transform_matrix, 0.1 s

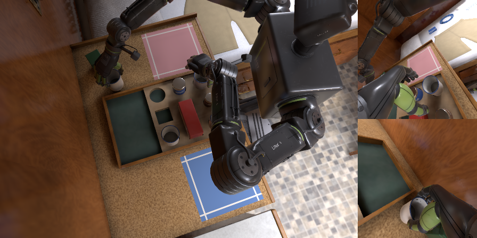R 652 -102 70, -2 -1 -100, 77 64 -2, 58, tips 16 11 124, 22 82 126, 4 86 125, -13 81 122, -28 80 109. L 299 -44 154, 1 -1 -100, -39 92 -1, 79, tips 15 0 124, 21 -93 126, 4 -94 126, -12 -94 122, -28 -95 107. Base. Camera 428 395 969, -3 -32 -95, -100 9 0
right matrix: -0.641 0.767 -0.017 0.652 0.767 0.641 -0.013 -0.102 0.001 -0.021 -1.000 0.070; gripper: 0.058; thumb: 0.016 0.011 0.124; index: 0.022 0.082 0.126; middle: 0.004 0.086 0.125; ring: -0.013 0.081 0.122; little: -0.028 0.080 0.109
left matrix: -0.920 -0.392 0.005 0.299 -0.392 0.920 -0.006 -0.044 -0.003 -0.008 -1.000 0.154; gripper: 0.079; thumb: 0.015 0.000 0.124; index: 0.021 -0.093 0.126; middle: 0.004 -0.094 0.126; ring: -0.012 -0.094 0.122; little: -0.028 -0.095 0.107
base: 0.000 0.000 0.000

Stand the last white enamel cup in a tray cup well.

right matrix: -0.641 0.767 -0.017 0.651 0.767 0.641 -0.014 -0.100 0.000 -0.022 -1.000 0.092; gripper: 0.043; thumb: 0.016 0.031 0.122; index: 0.021 0.069 0.124; middle: 0.004 0.082 0.124; ring: -0.013 0.078 0.122; little: -0.028 0.081 0.109
left matrix: -0.870 -0.494 0.005 0.312 -0.494 0.870 -0.005 0.010 -0.002 -0.007 -1.000 0.159; index: 0.022 -0.094 0.125; little: -0.028 -0.096 0.107
